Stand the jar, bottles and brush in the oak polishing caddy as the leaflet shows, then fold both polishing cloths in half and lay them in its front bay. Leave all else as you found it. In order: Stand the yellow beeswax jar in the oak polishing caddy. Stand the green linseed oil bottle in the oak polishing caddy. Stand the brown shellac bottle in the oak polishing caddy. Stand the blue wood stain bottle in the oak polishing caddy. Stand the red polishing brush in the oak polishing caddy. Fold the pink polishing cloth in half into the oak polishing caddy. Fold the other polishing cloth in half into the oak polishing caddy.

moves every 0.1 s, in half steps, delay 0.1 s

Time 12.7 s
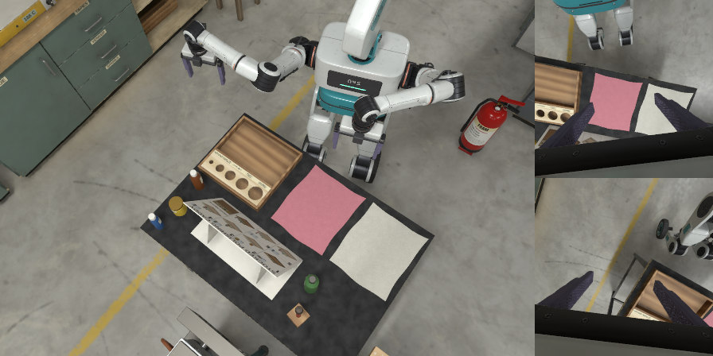C566 R421864526500600500595500468128e483811486 L558845429500600500595500469128e627792455

hold
B500500495
B500500482
R500500502 B500500466
L498500502 B500500451
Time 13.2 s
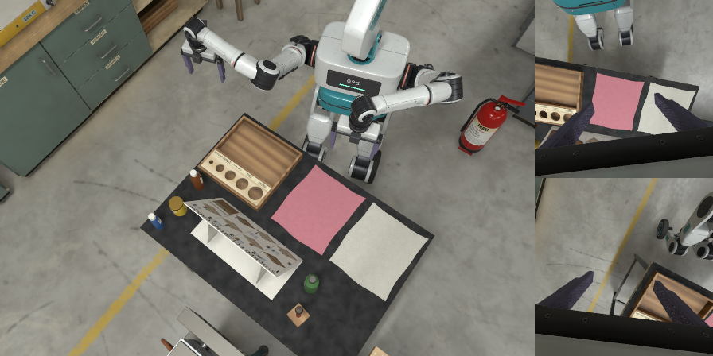C566 R421864532500600500594500465128e482811488 L554845429500600500594500465128e625792454

R499500504 L498500502 B500500441
L498500502 B500500436
B500500437
B500500443
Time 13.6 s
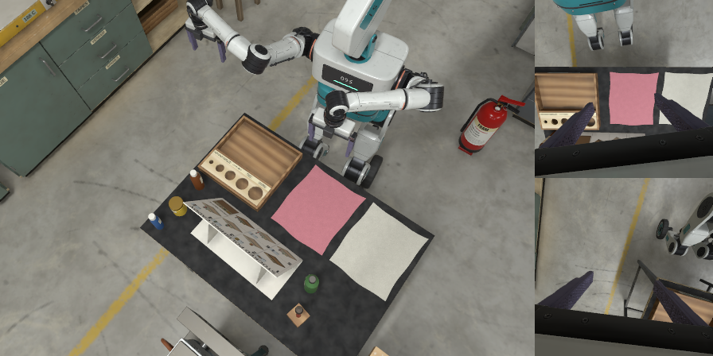C566 R423864561500600500586500448128e475811505 L534845436500600500586500448128e610792447

B500500454
R500500498 B500500468
B500500484
R499500496 L503500496 B506500500
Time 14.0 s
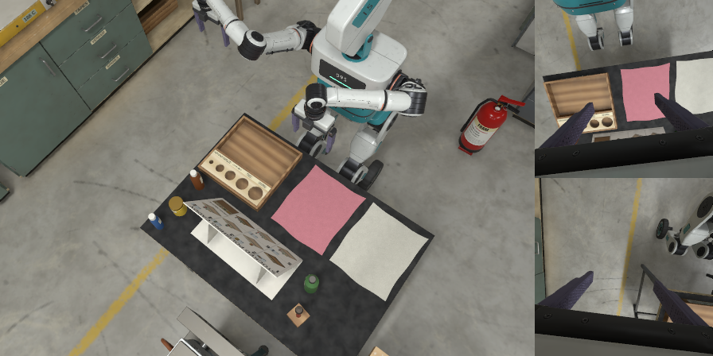C566 R427864580500600500578500438128e471811520 L522845442500600500578500438128e596792443

B519500513
B535501521
B546501527
B549501529
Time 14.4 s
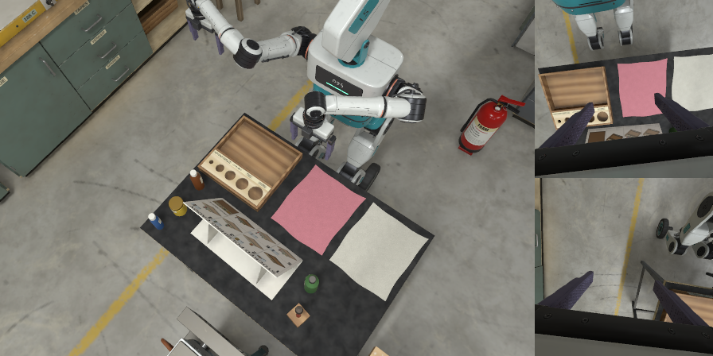C566 R419864565500600500581500441128e467811511 L520844431500600500581500441128e594792437

R500500498 B545501527
B535501520
R501498504 B519500511
hold
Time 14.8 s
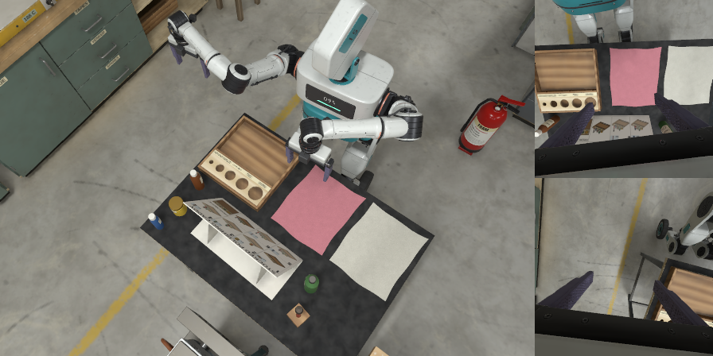C566 R406864537500600501585500448128e458811486 L517845411500600500585500448128e590792423

hold
R502500502
hold
hold
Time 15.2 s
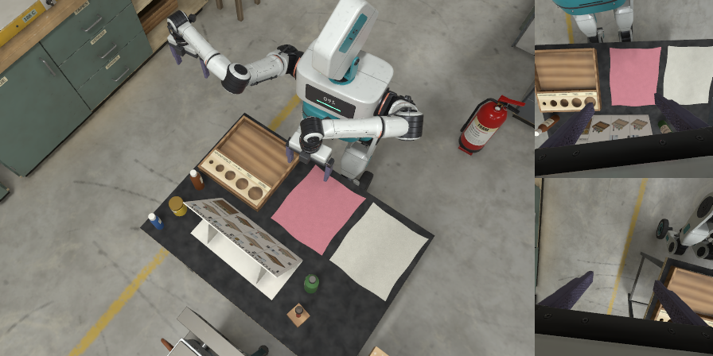C566 R406864538500600500585500448128e457811485 L517844412500600500585500448128e590792422

hold
hold
hold
R523490506503500492500
R552478516505500485500
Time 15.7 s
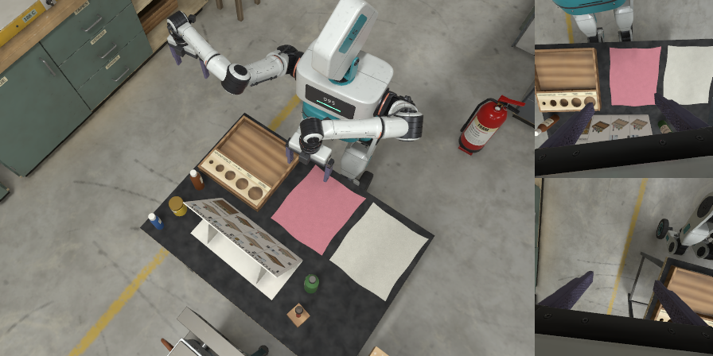C566 R407864538501600500585500448128e457811485 L517845412500600500585500448128e590792422

R575468522506500477500e517476505
R593460527510498469500e525466507
R600456529512498468500e522476502
R600456529512500466500e516488499
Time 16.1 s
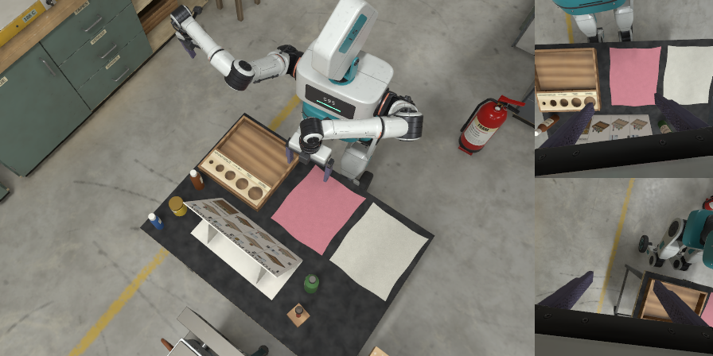C566 R425856543519598507584487448128e461806485 L517844412500600500585500448128e590792422

R600454529510500465500
R601452527510500465500
R601452525510500465500
R600454522511502463500e514496492
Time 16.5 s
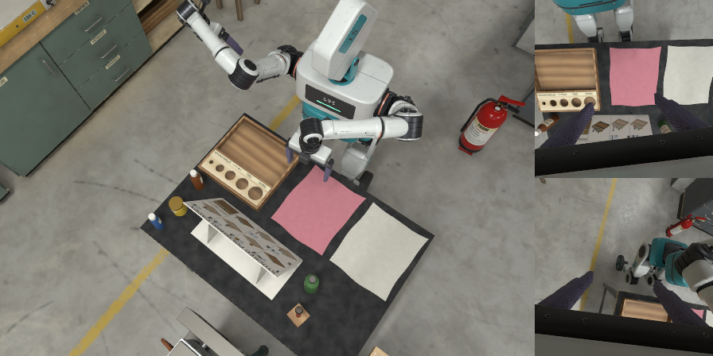C566 R447846549543589514579470446128e465804484 L517845412500600500585500448128e590792422

R598452520511502463500e516496493
R596452518509502463500e516498491
R594452511507502465500e508508487
R590452506507504465500
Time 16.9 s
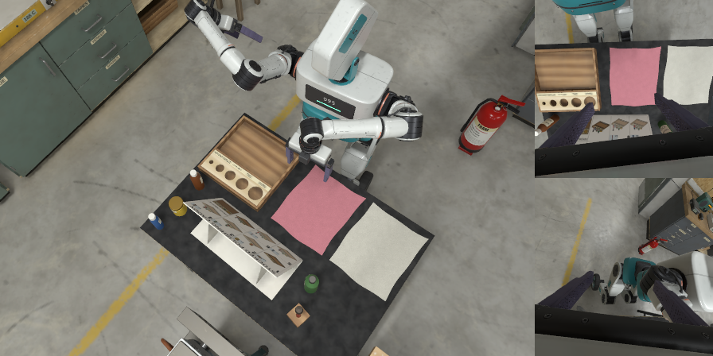C566 R469836553565574518568454443128e468803483 L517844412500600500585500448128e590792422

R586454499505506464500
R581454493505508464460
R572458483503510464460e513510486
R561462468498512465460e501522484
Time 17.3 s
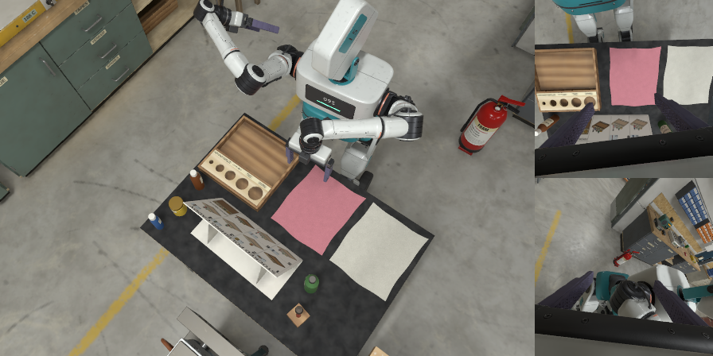C566 R487826552583554516551440438128e470805480 L517845412500600500585500448128e590792422

R544466449496518469500e482542478
R524474435495522475465e447584476
R501488431495522483500e401644488
R482498430496522491500e372686521
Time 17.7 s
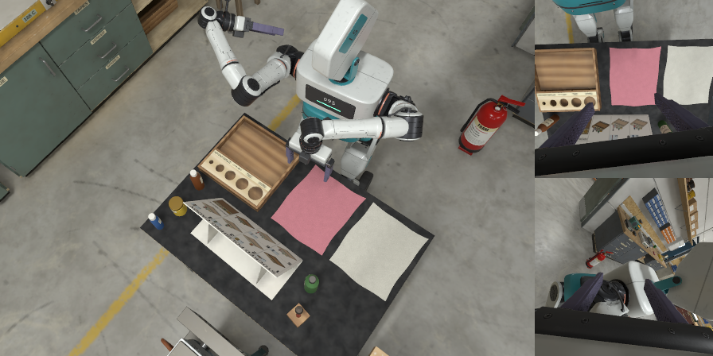C566 R496819540593536502529429435087e466816475 L517845412500600500585500448128e590792422

R474504432496520497500e372692568
R467510435498518502500e385676617
R461514438501516506500e398650666
R458518441502516509500e418606702
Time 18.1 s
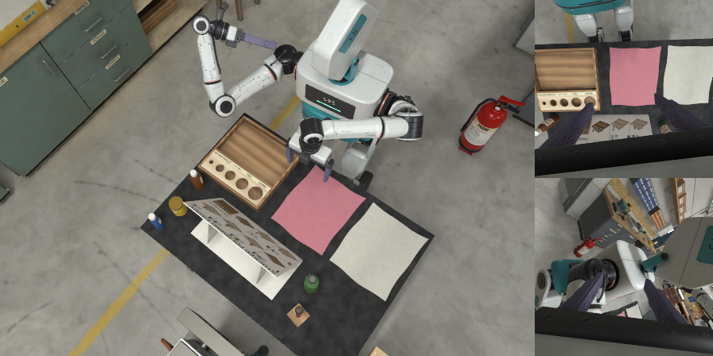C566 R489821525593536488519429433087e439856489 L517845412500600500585500448128e590792422

R457522445502514513500e444554713
R458524450503512517500e469504704
R458524450503510517500e487464672
R458526452503508519500e499442638
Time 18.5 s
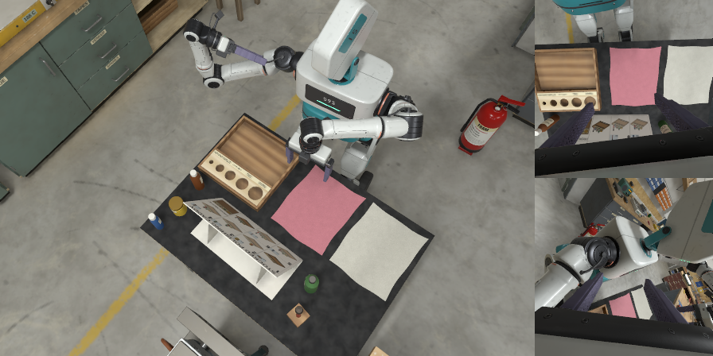C566 R479826513587546482521433428087e426870533 L517844412500600500585500448128e590791422

R458528454502508521500e505430603
R459528456502508521500e507428570
R461526458502506521500e507440542 Le502500500
R464526463500504520500e506450523 Le500500498
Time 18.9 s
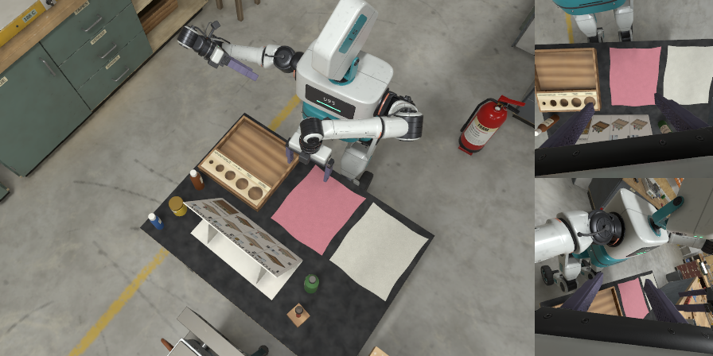C566 R470833503578559481527440425087e427856557 L517845412500600500585500448128e590792422

R466524465499504518500e504458513 Le498500498
R466524463499504518500e502464502 Le498500500
R458534454500504522500e500466490
R450544442501502529500e496470477
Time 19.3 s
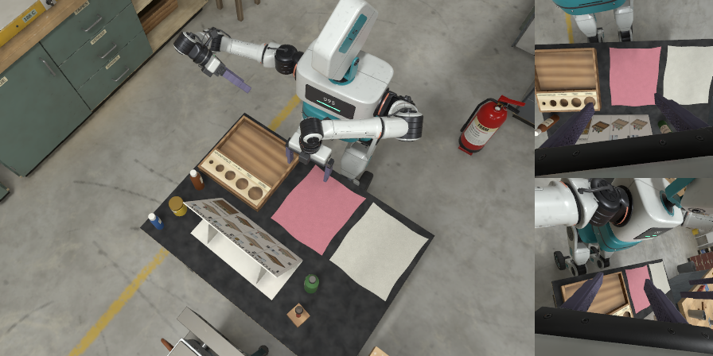C566 R462839495569570480534445424087e428846559 L517845412500600500585500448128e590792422

R443550435500500533500e492478464
R440552430498500534500e490488453
R438554428496500534500e492494456
R438556428496500534500
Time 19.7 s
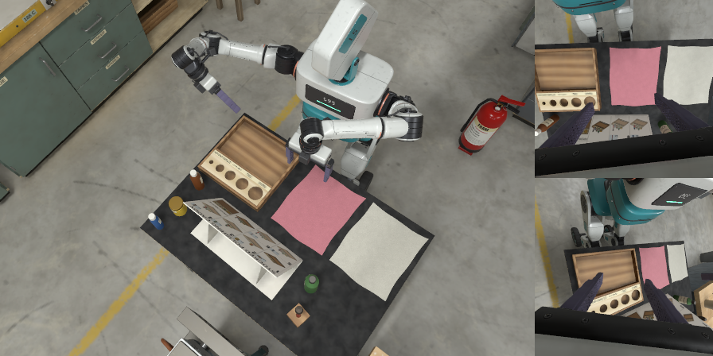C566 R449850480550584481547455424087e426842551 L517845412500600500585500448128e590792422

R438554426494498533500
R437554423492498533500
R437554423492498533500
R439552424492498533500
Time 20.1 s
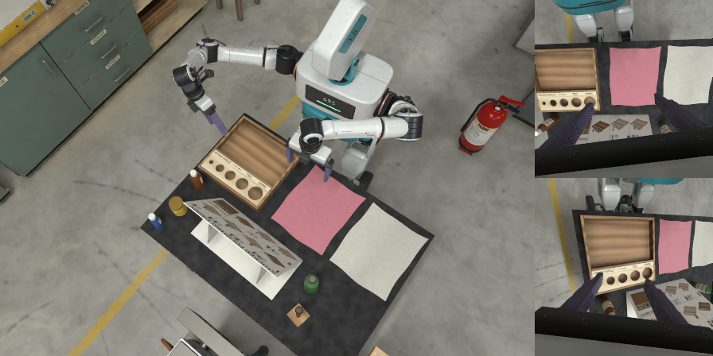C566 R434862464529593478558465427087e425842542 L517845412500600500585500448128e590792422

R439552424490498533500
R439552422490498533500e500506469
R439550422490496533500e501506474
R441550422488496530500
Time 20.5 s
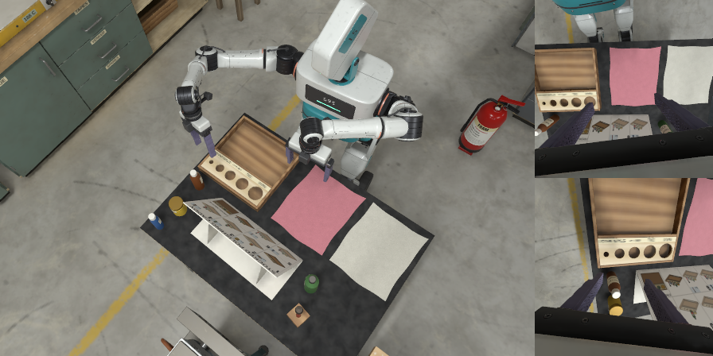C566 R420874448506596473568476430087e424843534 L517844412500600500585500448128e590792422

R441550422488496530500
R441548422486496530500
R442548420486496530500
R442548420486496530500
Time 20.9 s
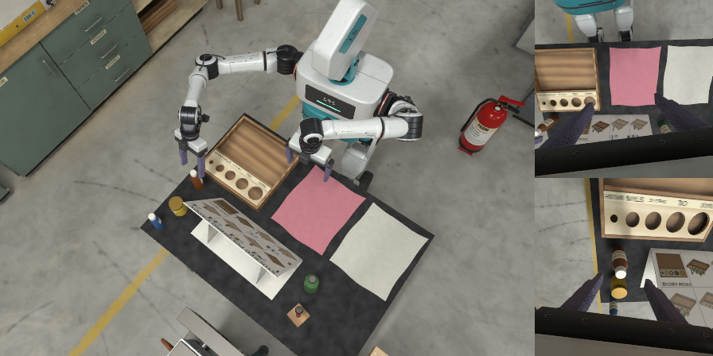C566 R407885431486593466574487434087e424846526 L517845412500600500585500448128e590792422

R447544425487496528500
R455538437489496524500
R467530449490496519500
R477520461492498513500
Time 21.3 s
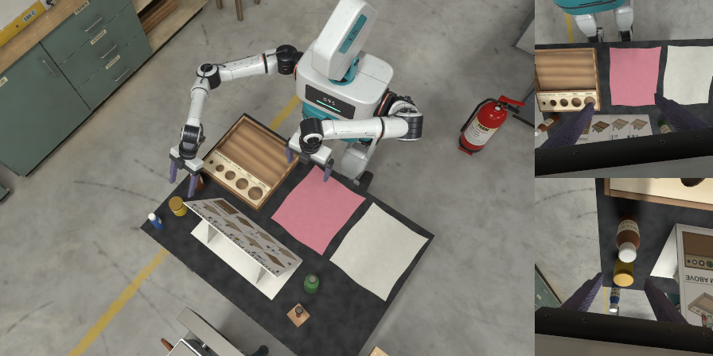C566 R395894417469586459578498438087e426850518 L517845412500600500585500448128e590792422

R486514477495498507500
R496506489
hold
hold
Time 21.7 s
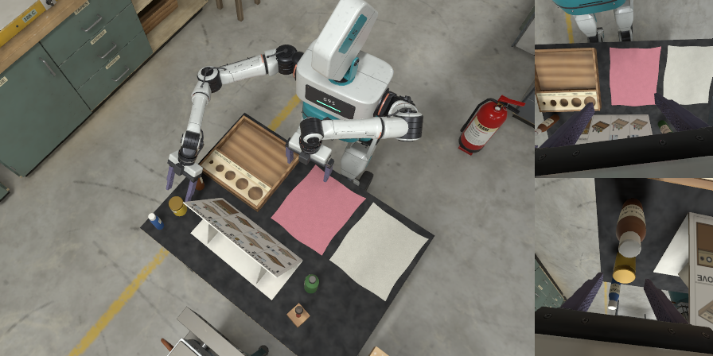C566 R392897413466583456579500439087e426852516 L517845412500600500585500448128e590792422

hold
R497508495
R494518491
R491534484
R488544479
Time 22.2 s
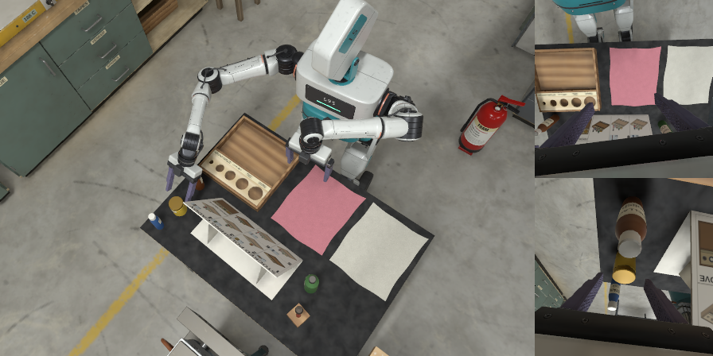C566 R391899412466583456579500439087e427853515 L517845412500600500585500448128e590792422

R486542479500502502500
R487534481
R490526486
R493518493500500500460
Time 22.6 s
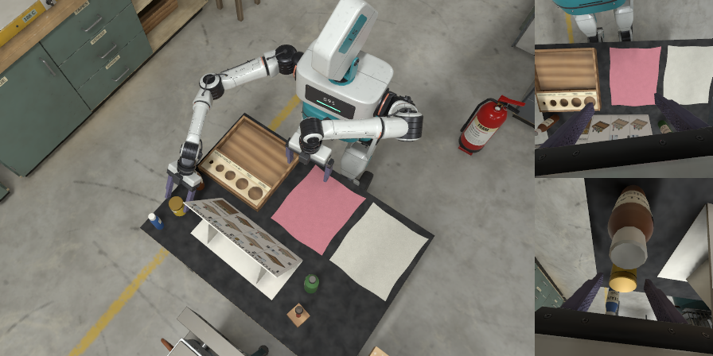C566 R388908407465583456578500438087e428856510 L517845412500600500585500448128e590792422

R495510495500500500460
R497506495500500500460
hold
R500500500500500500460
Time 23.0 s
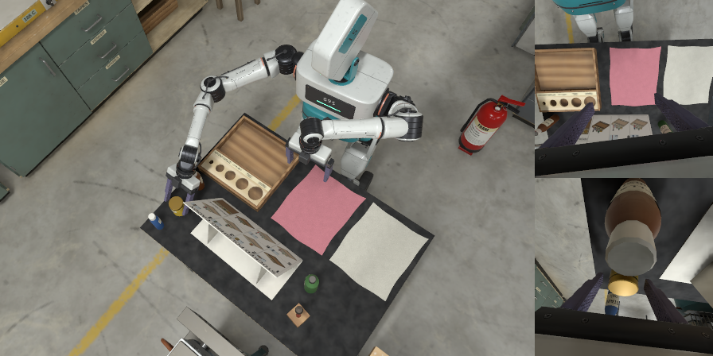C566 R387911406465583456578500438084e429857508 L517845412500600500585500448128e590792422

R500498500500500500460
R502500500500500500490
R502500500500500500490
R500500500500500500490
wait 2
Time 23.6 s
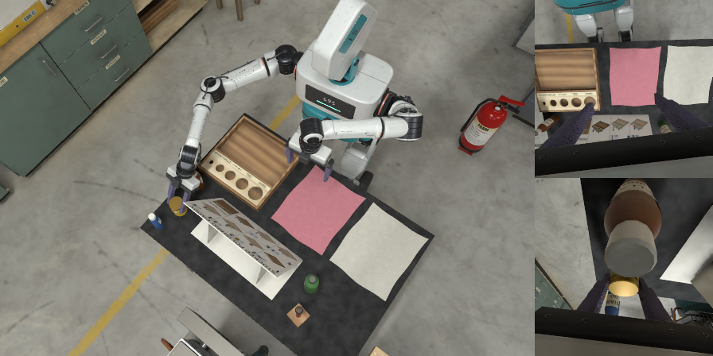C566 R387911406465583456578500438057e429857508 L517845412500600500585500448128e590792422

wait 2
R500484500
R502466500
R506438503
R513416508
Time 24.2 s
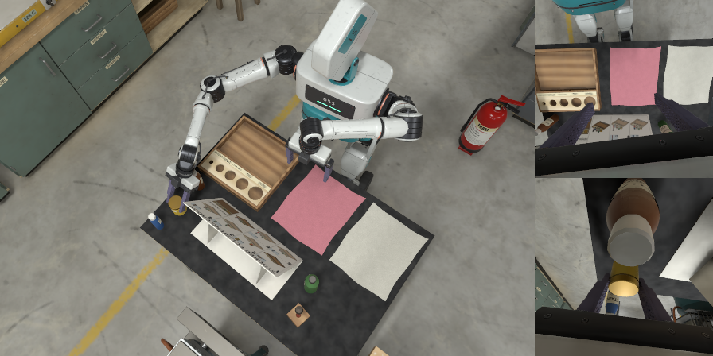C566 R387907406465583457578500438057e429856508 L517845412500600500585500448128e590792422

R528408515498502500500
R545412522
R562424530500504500500
R573436534
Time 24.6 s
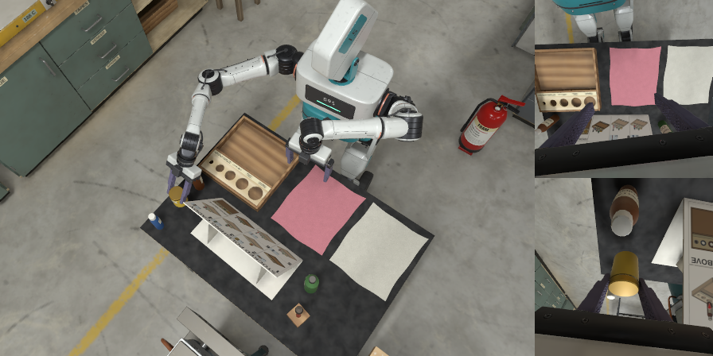C566 R393889409465583456578500437057e427848512 L517845412500600500585500448128e590792422

R583452536500504500500
R591466537500506498500
R595478534502506498500
R598488530502506498500
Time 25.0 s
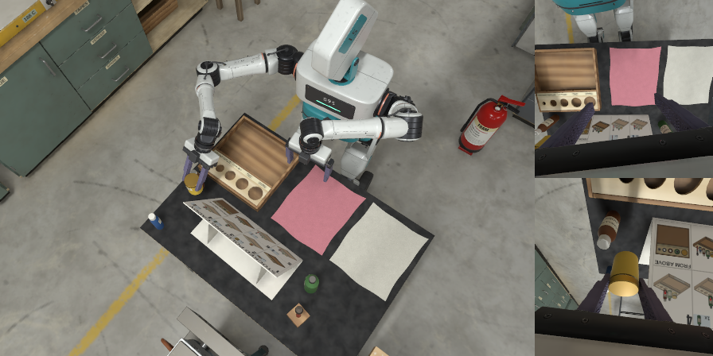C566 R412877417463582457575500434057e426844517 L517845412500600500585500448128e590792422

R602502523500506498500
R603512513500508498500
R602522500502508498500
R599534492502508500500
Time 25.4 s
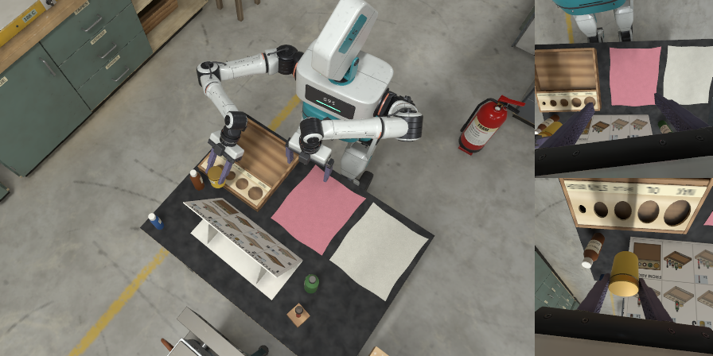C566 R434877422461583459572500430057e427843513 L517845412500600500585500448128e590792422

R594544487500508500500
R588550484500508498500
R579554488500506498500
R566556496500506500500
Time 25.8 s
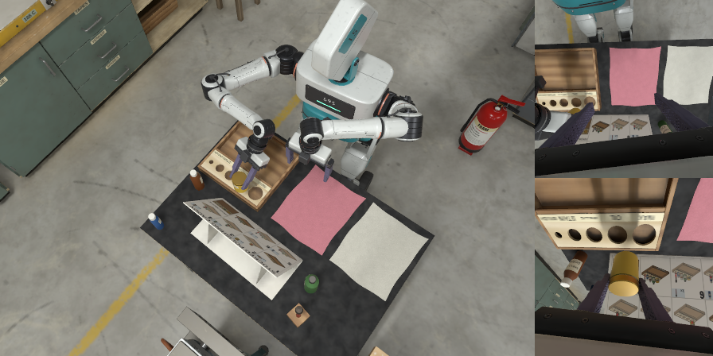C566 R455886419458583463567500426057e433844499 L517845412500600500585500448128e590792422

R543548500
R518534501500502498500
R506516501
hold
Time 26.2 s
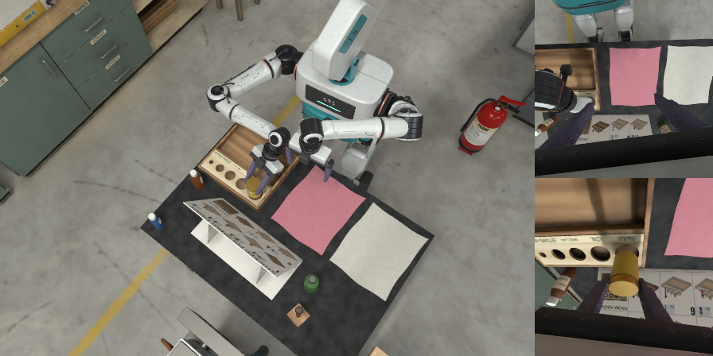C566 R464896418457583464564500423057e437849492 L517845412500600500585500448128e590792422

R500500500
hold
hold
R500506502
R502514502
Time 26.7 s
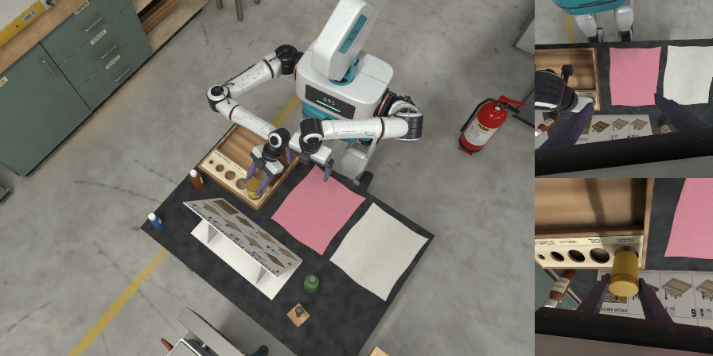C566 R464897418458583464564500423057e437849492 L517845412500600500585500448128e590792422

R502518500
R500520500
R500526500
R500530500
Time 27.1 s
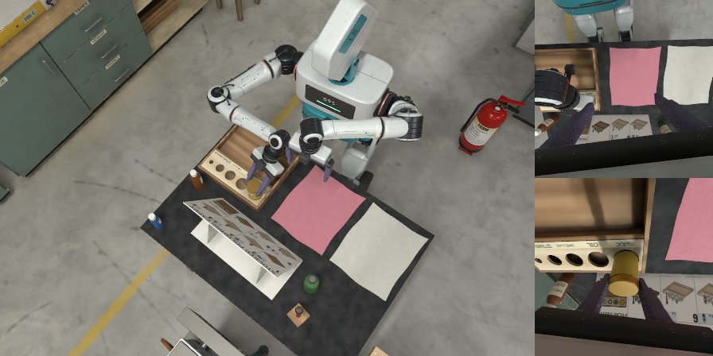C566 R465901418457583464564500423057e437851492 L517845412500600500585500448128e590792422

R500528500
R502522500
R500512500
hold
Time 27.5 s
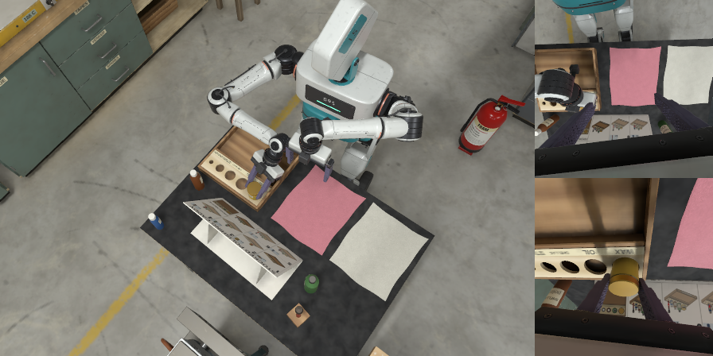C566 R465907418457583464564500423057e437854492 L517845412500600500585500448128e590792422

hold
hold
R500500500500500500511
hold
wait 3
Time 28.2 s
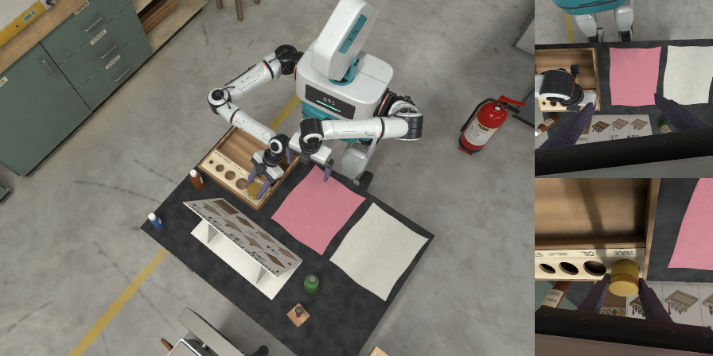C566 R465908418458583464564500423057e437854492 L517845412500600500585500448128e590792422

hold
R503494505 L501504492500500502460
R511482508 L502510480498500502460
R516468513 L506520458491502504460
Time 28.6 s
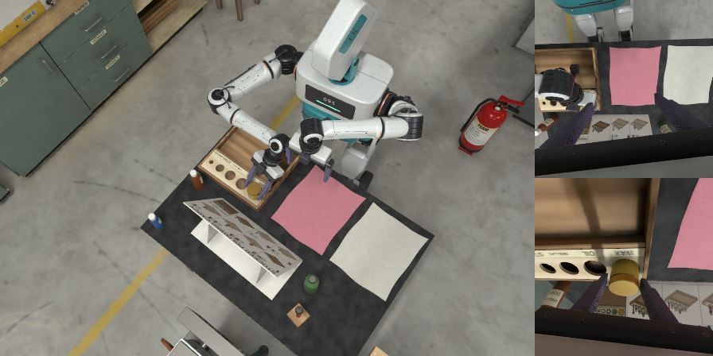C566 R465907419458583464564500423068e437854492 L517845411499600500585501448128e591792422

R521456518e505456493 L508532432486504510460
R509452526500502502500e495446507 L512540415481506515460
R480454533e485460528 L513544407478508518466
R448456541500502500500 L512546405476508520500
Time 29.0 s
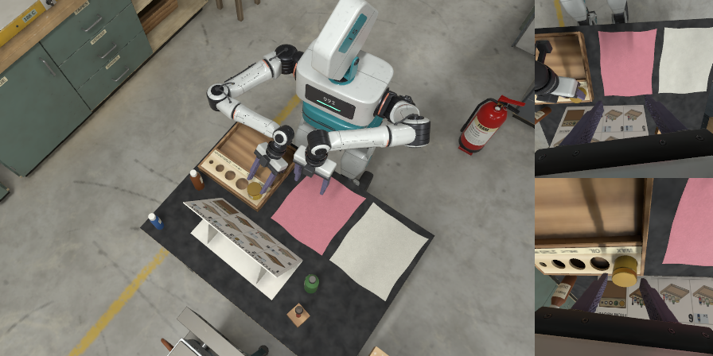C566 R468898423457583464564500423068e437846492 L519852398492599490584501445087e597795417

R427456545500504500500 L510546404474506520500
R416460546500504502500 L512544405472506519500e558526484
R412464545499504504500 L512542403470508521500e559528487
R410466546497506504500 L512540403470508521500e558536482
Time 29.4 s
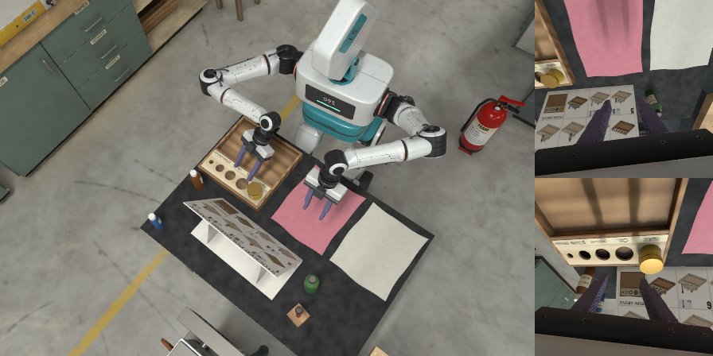C566 R453889433456582464562500422068e429842508 L521862376476593473580503440054e610801412

R408468546497506504500 L512540405472508521500
R405474543499506504500 L510540404474508522500e551560475
R405478541499506504500 L510538402474508522500e545564476
R407480542499506504500 L508538404476506518500e533566476
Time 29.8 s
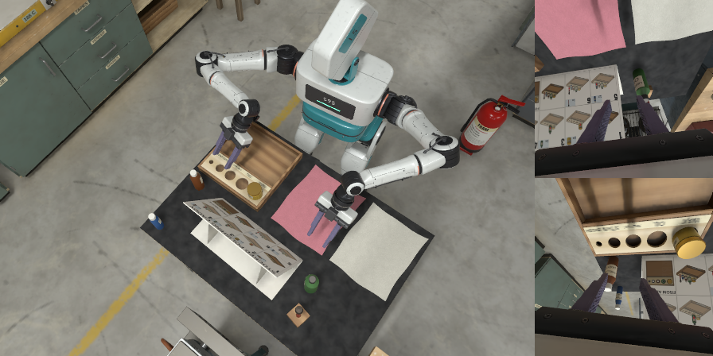C566 R433882443452580464559500420068e424842529 L523871355460580456575502434054e622811407

R411476541499506504500 L502538411479504516500e520564477
R429478534 L499534427481504513500
R453484524498504502500 L495524452488502508500
R475490514 L495514475495500505500
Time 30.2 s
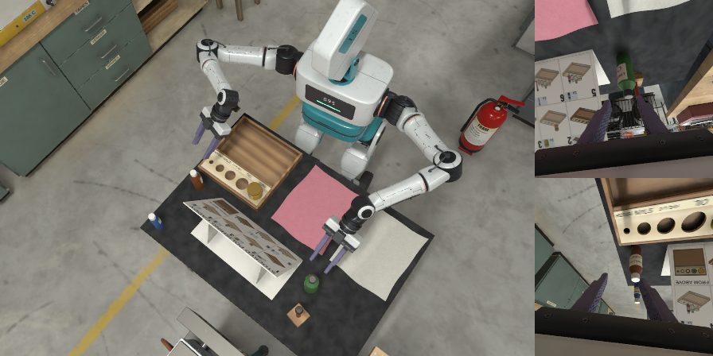C566 R414877452450579466557500418068e425843544 L524880336448567447572500431054e627824402

R491496506 L496506491
hold
R500500500
hold
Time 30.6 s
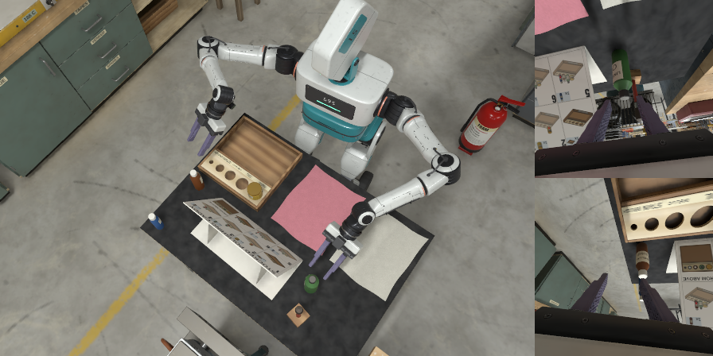C566 R411876454449579465556500417068e425844546 L523882332447565445572500431054e626826401

L497504495
L490512488498500500500
L482524478
L475532469
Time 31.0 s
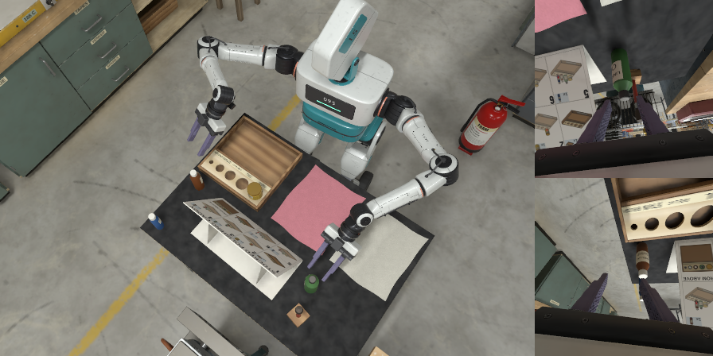C566 R411876454449579466556500417068e425844546 L521884331447564445572500431054e624826401

L474532473
L481524480
L488512488500500500460
L495506493500500500460
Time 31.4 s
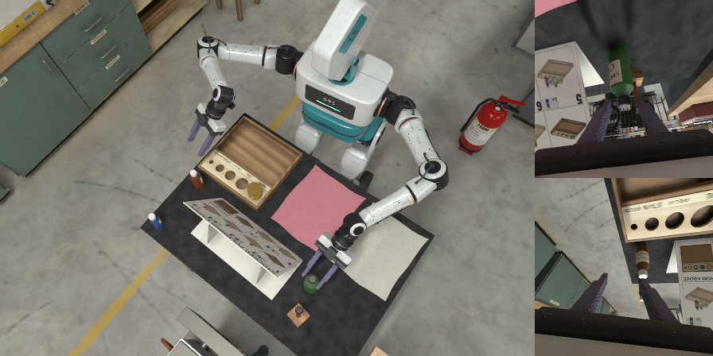C566 R411876454449579466556500417068e425844546 L517890325447564445572500431054e617830398

L499504496500500500460
hold
L500500500500500500460
hold
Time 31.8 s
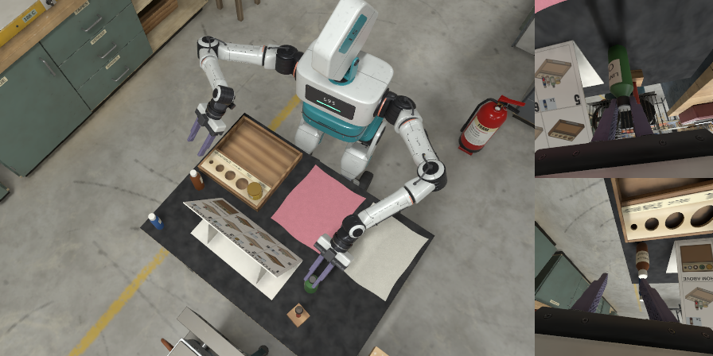C566 R411876454449579466556500417068e425844546 L516890324447565445572500431025e616830398

hold
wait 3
L500484502
L499466506
L500442524
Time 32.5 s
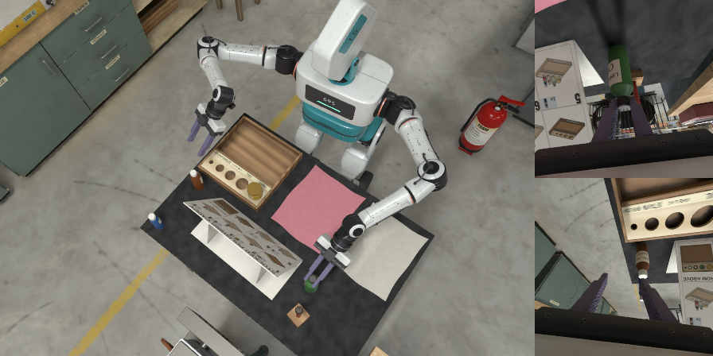C566 R411876454449579466556500417068e425844546 L516888325447565445572500430025e616830398

L500426547500504502500
L498422567500506502500e531460520
L494428578500506500500
L490436586500506500500
